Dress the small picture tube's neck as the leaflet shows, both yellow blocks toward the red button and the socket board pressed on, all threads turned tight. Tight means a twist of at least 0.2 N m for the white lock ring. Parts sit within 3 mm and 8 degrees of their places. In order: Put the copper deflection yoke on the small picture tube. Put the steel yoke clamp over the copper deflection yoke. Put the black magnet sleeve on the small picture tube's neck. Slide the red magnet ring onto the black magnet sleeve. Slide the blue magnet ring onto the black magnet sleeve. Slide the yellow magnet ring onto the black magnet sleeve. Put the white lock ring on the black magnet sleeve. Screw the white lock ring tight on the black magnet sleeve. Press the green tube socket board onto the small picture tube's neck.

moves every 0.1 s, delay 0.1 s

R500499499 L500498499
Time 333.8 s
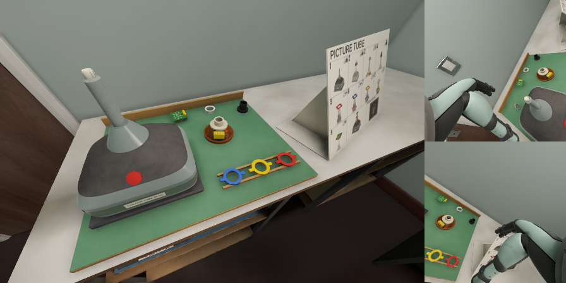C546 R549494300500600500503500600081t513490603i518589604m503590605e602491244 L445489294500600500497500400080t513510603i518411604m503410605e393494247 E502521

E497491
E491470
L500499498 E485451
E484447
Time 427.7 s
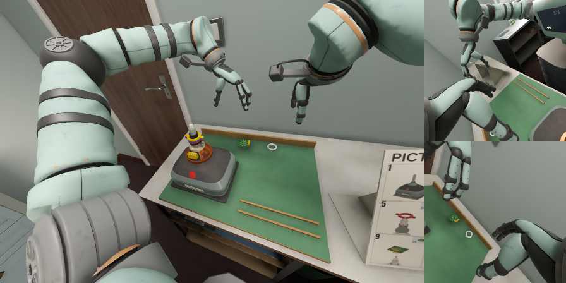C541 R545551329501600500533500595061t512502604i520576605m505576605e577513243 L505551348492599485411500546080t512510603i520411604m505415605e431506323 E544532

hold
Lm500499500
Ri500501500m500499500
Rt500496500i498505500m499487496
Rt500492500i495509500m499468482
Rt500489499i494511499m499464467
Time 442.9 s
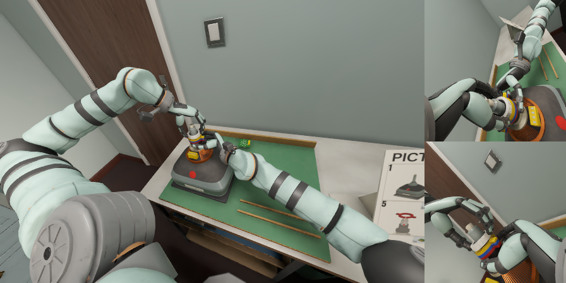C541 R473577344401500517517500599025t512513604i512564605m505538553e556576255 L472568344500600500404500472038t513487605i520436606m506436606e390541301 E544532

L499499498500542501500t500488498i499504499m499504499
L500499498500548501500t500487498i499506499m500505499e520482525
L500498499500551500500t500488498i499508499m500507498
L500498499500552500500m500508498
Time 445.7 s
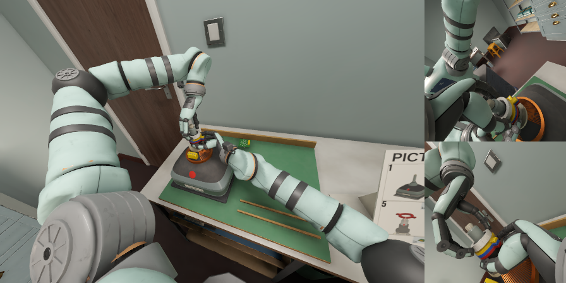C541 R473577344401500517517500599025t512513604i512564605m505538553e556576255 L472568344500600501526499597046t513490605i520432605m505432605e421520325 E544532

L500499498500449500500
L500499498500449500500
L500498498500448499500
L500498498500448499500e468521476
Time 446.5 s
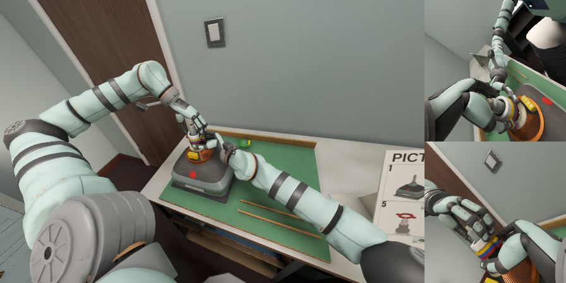C541 R473577344401500517517500599025t512513604i512564605m505538553e556577254 L472568344499600500403499524046t513490605i520432605m505432605e395536307 E544532

L500498498500463499500
L501498498500479500500t500495500i500505500m500505500
L500498498500496500500t500499500i500499500m501500500
L500498498500514500500t500496499i499502499m500502499
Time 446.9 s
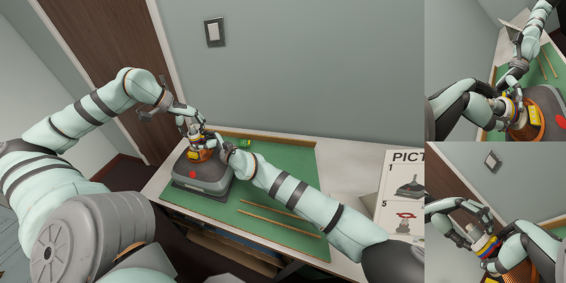C541 R473577344401500517517500599025t512513604i512564605m505538553e556576255 L472568344500600501404500472039t513487605i520435606m505435606e390541300 E544532

L500499498500530500500t501491498i499504499m500504498
L500499499500542500500t500488498i499507499m500507498
L500498499500549501500
L500498499500551501500i500507500m500507499
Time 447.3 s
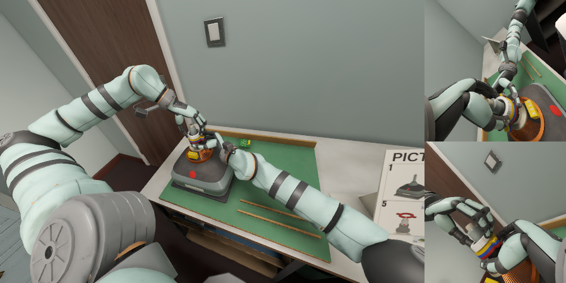C541 R473577344401500517517500599025t512513604i512564605m505538553e556576255 L472568344500600500401500512037t514485604i520436605m505435605e393537305 E544532

L500498498500551500500
L500498498501552500500t499489498i499507499
L500498498501552500500t500489498
L500498499500552500500t500493499i499504499m500505499e536482523
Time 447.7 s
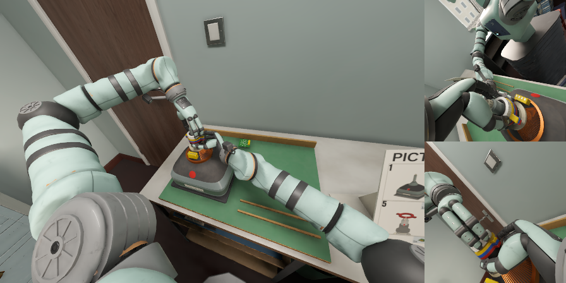C541 R473577344401500517517500599025t512513604i512564605m505538553e556576255 L472568344500600500438500579036t513485604i520437606m505436605e405528317 E544532

Re499503499 L500498498500551500500t500491499
L500498498501551500500t500489498i500505499m500506498
L501498498501552500500t500488498i500506499e530483510
L501498498500552500500t500492499i500504500m500504499
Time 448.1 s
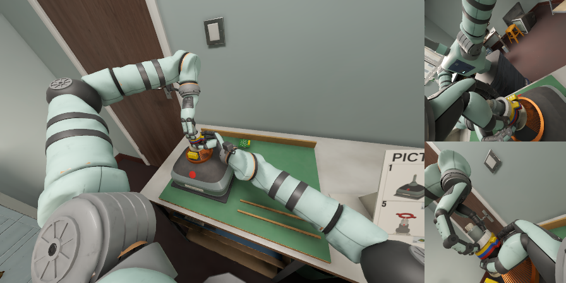C541 R473577344401500517517500599025t512513604i512564605m505538553e556577255 L472568344500600500512500599036t513486604i520437605m505436605e419521325 E544532

L500498498500551501500t500494499i500503499m500503499
L500498498501545500500t500498500i500501500m500501500
L499498498500536500500t499500500i500499500m500499500
L499498498500521500500t500501500i500499500
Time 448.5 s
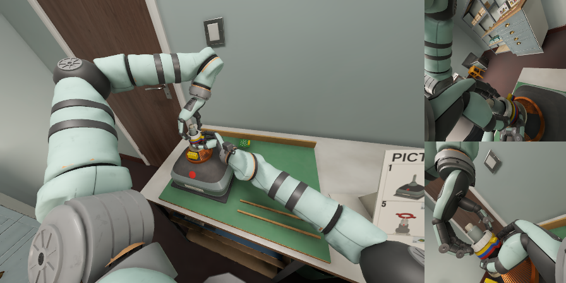C541 R473577344401500517517500599025t512513604i512564605m505538553e555577254 L472568344500600501577499564037t514486604i520437605m505436605e427514326 E544532

L500498498500505500500t500501500i500498500m500498500
L500498498500486500500t499502500i500497500m500497500
L500498498500470500500t499503500i500496500m500496500
L500498499500458500500
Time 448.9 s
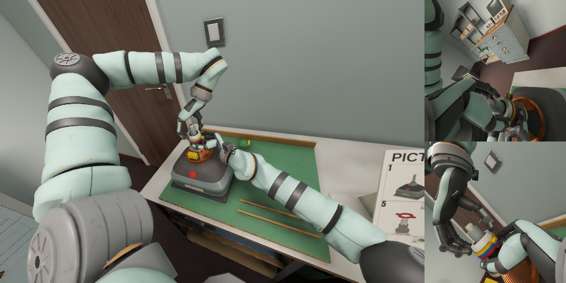C541 R473577344401500517517500599025t512513604i512564605m505538553e555577255 L472568344500600500582500557041t514488605i520435605m505434605e428513326 E544532

L500498499500451500500
L499499498500449499500
L499499498500449500500
L500498498500448500500i500499500
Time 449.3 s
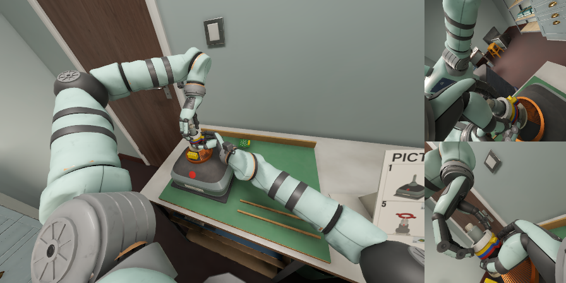C541 R473577344401500517517500599025t512513604i512564605m505538553e556577254 L472568344500600501526499597046t513490604i520432605m505431605e421521325 E544532

L500498498500448500500
L500498498500448500500m501500500
L500498498500449499500
L500499498500449499500e469519476
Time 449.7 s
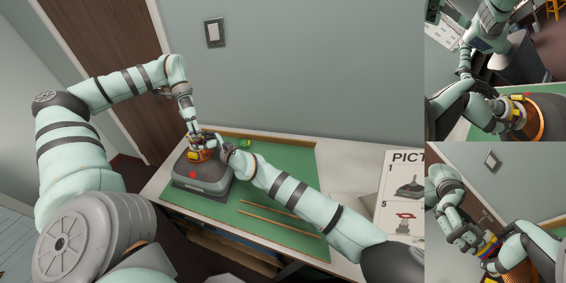C541 R473577344401500517517500599025t512513604i512564605m505538553e556577254 L472568344500600501449499586047t513491604i520431605m505431605e408526318 E544532

L500499498500448500500
L500499498500449500500e475523475
L500498498500450499500t500497500i500503500m500503500
L501498498500455499500t500495500i500505500m500505500
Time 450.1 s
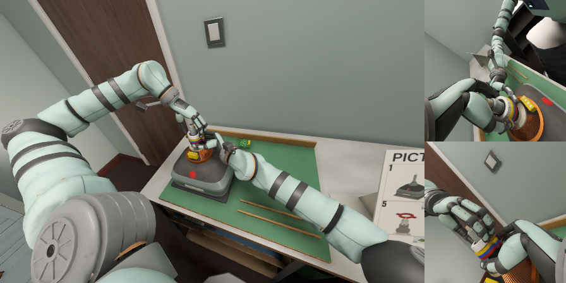C541 R473577344401500517517500599025t512513604i512564605m505538553e556577255 L472568344499600501403499524047t513491604i520431605m506431605e395535307 E544532

L500498498500463499500
L500498498500479499500t500495500i500505500m500505500e495505493
Re499500500 L500498498499496500500t500496500i499500500m499500500
L500498498499514500500t500498500i499501500m500501500
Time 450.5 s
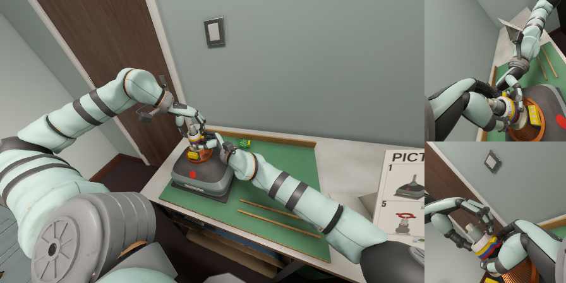C541 R473577344401500517517500599025t512513604i512564605m505538553e556578254 L472568344501600501404501472039t513487605i520435605m506435605e390539300 E544532

L500499498500530500500t501493499i499503500m500504499
L500499498501542500500t501489498i500507499m500507498
L500498499500549501500
L500498499500551501500t500488498i500508499m500508498
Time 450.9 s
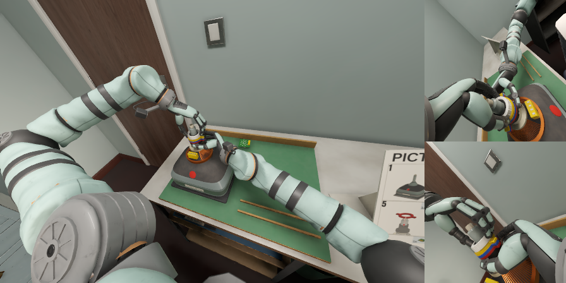C541 R473577344401500517517500599025t512513604i512564605m505538553e556577255 L472568344500600501401500512037t513485604i520435606m505435605e393536304 E544532

L500498498501552500500
L500498498501552500500
L500498498500551500500
L500498498500551500500
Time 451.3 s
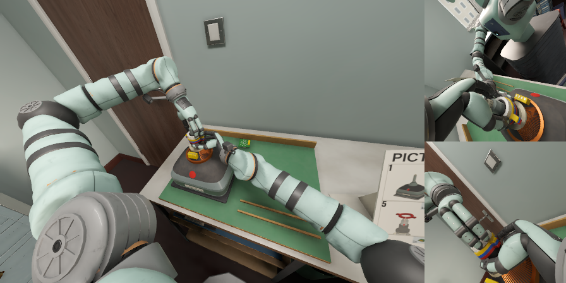C541 R473577344401500517517500599025t512513604i512564605m505538553e556576255 L472568344500600500438500579036t513485604i520436605m505436605e405528317 E544532

L500498498501552500500e535484519
L500498498501552500500
L500498498501552500500
L500499498500552500500
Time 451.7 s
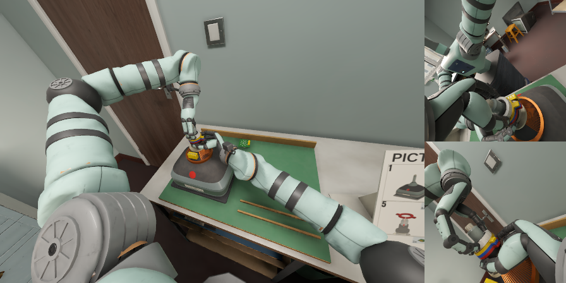C541 R473577344401500517517500599025t513513604i512564605m505538553e556577254 L472568344501600501513499599036t512485604i520436605m505437605e419521325 E544532

L500498498500550501500t501491499i499505499m500505499e523481502
L500498498500545501500t500497500i500502500m500502500
L500498498500537500500t500501500i500499500m500499500
L499498498500521500500i500498500m500498500
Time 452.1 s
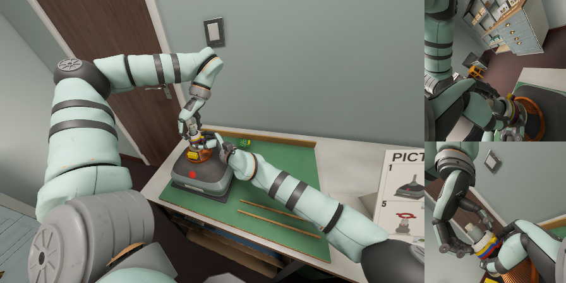C541 R473577344401500517517500599025t513513604i512564605m505538553e556576255 L472568344500600500577500564037t513486605i520437605m505437605e427514326 E544532

L499498498500507500500t500501500i500498500m500498500
L500498499t500502500i500497500m500497500
Lt499503500i500496500m500496500
Lm500497500
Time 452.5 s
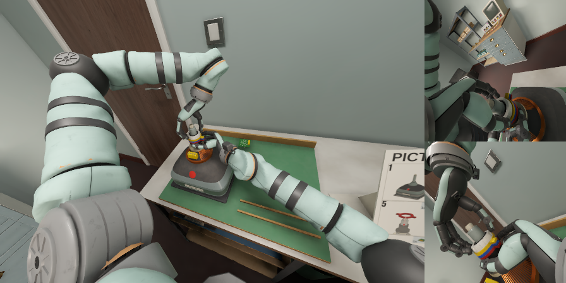C541 R473577344401500517517500599025t512513604i512564605m505538553e556576255 L472568344500600500588500548041t513488605i520434606m505434605e429512325 E544532

Lt500502500
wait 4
Lt500499500
hold
hold
L501499499500485500500
L501499499500468500500
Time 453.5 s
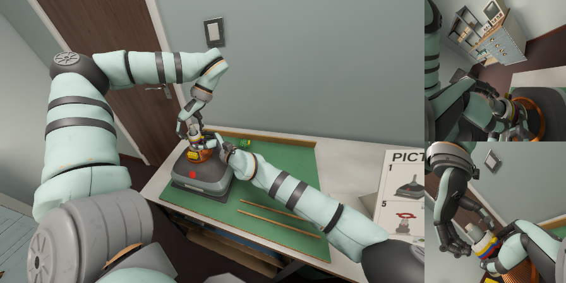C541 R473577344401500517517500599025t512513604i512564605m505538553e556576255 L472568344500600500587500548046t513490605i520431605m505432605e428512325 E544532

L500499499500458500500
L500499498500452500500
L499498498500449500500
L499498498500448500500
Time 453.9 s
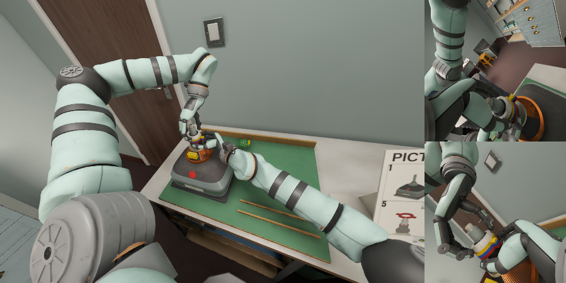C541 R473577344401500517517500599025t512513604i512564605m505538553e556576255 L472569344500600500544500590046t513490605i520431605m505432605e424519326 E544532

L500498498500448500500
L500498498500449500500
L500499498500449500500
L500499498500448500500
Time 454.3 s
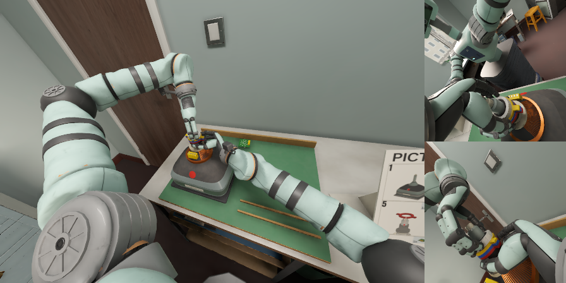C541 R473577344401500517517500599025t512513604i512564605m505538553e556576255 L472568344500600500467500595046t513490605i520431605m505432605e411525321 E544532

L500498498500448499500e468517475
L500498498500449499500
L500499498500449500500
L500499498500450500500t500497500i500503500m500503500e479517475
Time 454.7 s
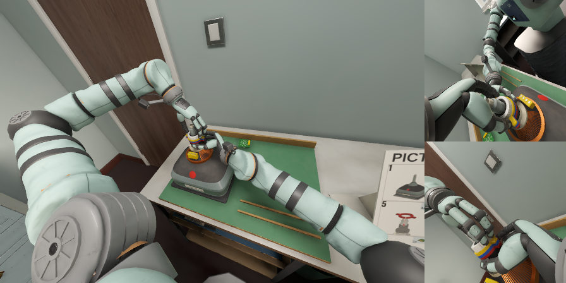C541 R473577344401500517517500599025t512513604i512564605m505538553e556577254 L473569344500600500410500543046t513490605i520431605m505432605e398532310 E544532

L501498498500455499500t500495500i500505500m500505500
L501498498500464499500m500505500
L500498498500479499500t500495500i500505500m500505500
L500498497500495500500t500501500i500506500m500505500
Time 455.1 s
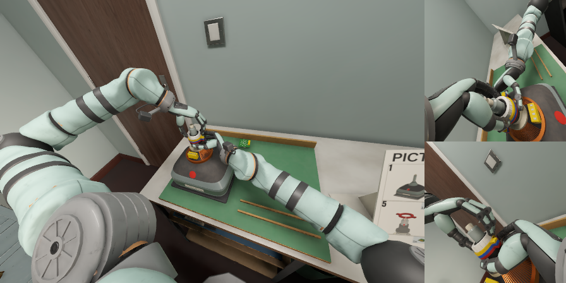C541 R473577344401500517517500599025t512513604i512564605m505538553e556577255 L473569344500600501403500477039t512487605i520435606m505436605e390537300 E544532

L500498497500513501500t501499500i500501500m500501500
L500499498500529500500t502490498i499504499m500504498e510497515
L500499498499541500500t502480496i499508498m500507497
L500498498500547500500t502476494i499512498m500510497
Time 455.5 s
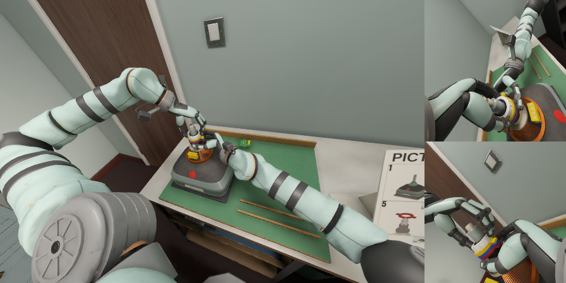C541 R473577344401500517517500599025t512513604i512564605m505538553e556577255 L473569344500600501400500493038t512487605i520436606m505437605e391537302 E544532

L500498498500549500500i499512498m500511497
Rt500525494i503477494 L500498498501550500500t502477494i499513497m500512497
L501498498501550500500
L500498498501548501500
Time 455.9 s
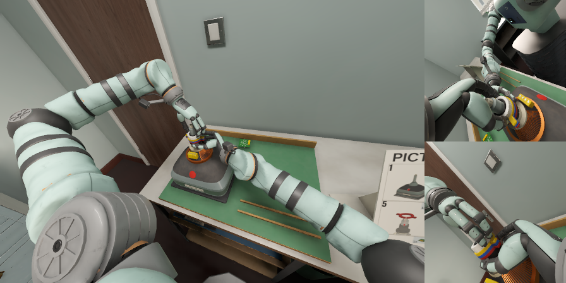C541 R473577344401500517517500599025t512513604i512564605m505538553e556576255 L472569344501600500422500562035t512485604i520437605m505437605e401529313 E544532

L500498498501543501500
L500498498500535500500
L500498498500520500500
L500498498500507500500
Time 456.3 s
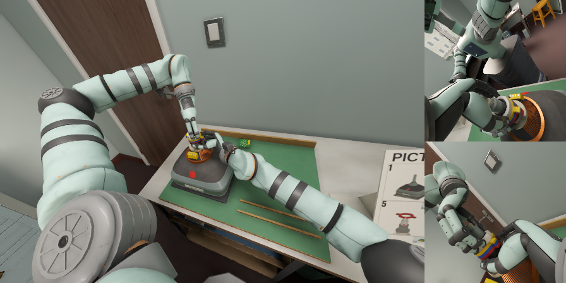C541 R473577344402500517517500598025t512513604i512564605m505538553e556576255 L472569344501600500475500597035t512485604i521437605m505438605e413525322 E544532

hold
hold
L499498498501517500500
L499498498501534500500
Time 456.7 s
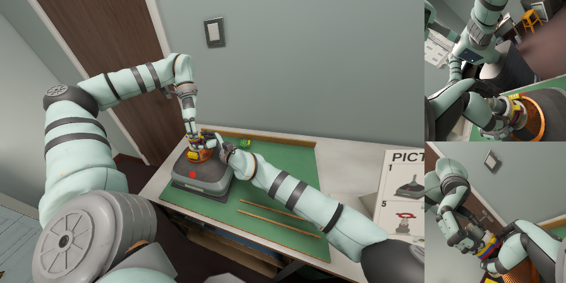C541 R473577344402500517517500598025t512513604i512564605m505538553e556576255 L473569344501600500481500598035t513485604i521437605m505438605e414525323 E544532

L500498499500537501500
L500498499500532501500
L499498499500519500500
Lt497477494m500510497
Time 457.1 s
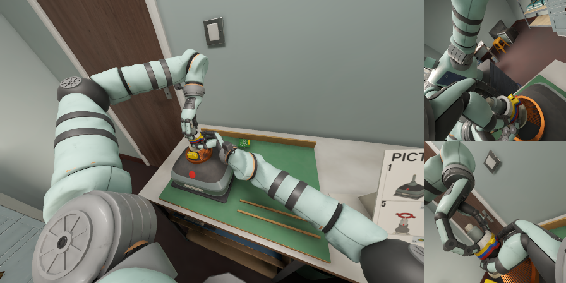C541 R473577344402500518518500598025t512513604i512564605m505538553e555576255 L473569344500600500530500595034t515485604i520437605m505439605e421522327 E544532

hold
hold
L499498499501507500500t495477494
L499498499501513500500
